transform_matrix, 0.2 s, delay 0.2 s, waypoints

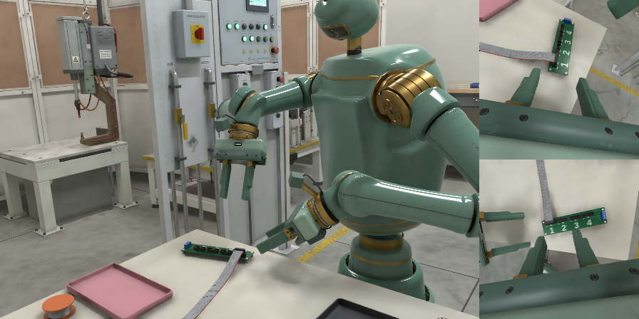R 479 188 132, 28 40 -87, 83 -56 0, 40. L 429 272 50, 69 -46 -56, -55 -83 0, 56. Camera 655 1051 415, -21 -95 -23, -97 23 -4
right matrix: 0.490 0.827 0.276 0.479 0.724 -0.562 0.400 0.188 0.486 0.004 -0.874 0.132; gripper: 0.040
left matrix: 0.464 -0.552 0.693 0.429 -0.305 -0.834 -0.460 0.272 0.832 0.003 -0.555 0.050; gripper: 0.056

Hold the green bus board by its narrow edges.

right matrix: 0.520 0.817 0.249 0.479 0.736 -0.576 0.355 0.199 0.434 -0.001 -0.901 0.120
left matrix: 0.481 -0.566 0.669 0.436 -0.326 -0.825 -0.462 0.266 0.814 0.004 -0.582 0.043
